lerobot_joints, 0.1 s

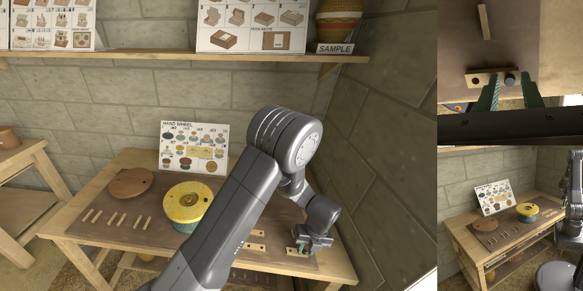R joints 84 49 88 0 42 -45, 42 -505 42, 0 0 -100, -63 -78 0, 30. Torso joints 468. Base. Camera -94 -49 730, 72 -44 -54, -52 -85 0
{"j1.pos": 84.5, "j2.pos": 49.4, "j3.pos": 88.3, "j4.pos": -0.3, "j5.pos": 42.4, "j6.pos": -45.3, "grip.pos": 27, "t1.pos": 467.7, "forward.pos": 0.0, "left.pos": 0.0, "turn_left.pos": 0.0}

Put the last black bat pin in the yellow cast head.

{"j1.pos": 84.5, "j2.pos": 49.4, "j3.pos": 88.3, "j4.pos": -0.3, "j5.pos": 42.5, "j6.pos": -45.2, "grip.pos": 8, "t1.pos": 467.7, "forward.pos": -0.1, "left.pos": 0.0, "turn_left.pos": 0.0}
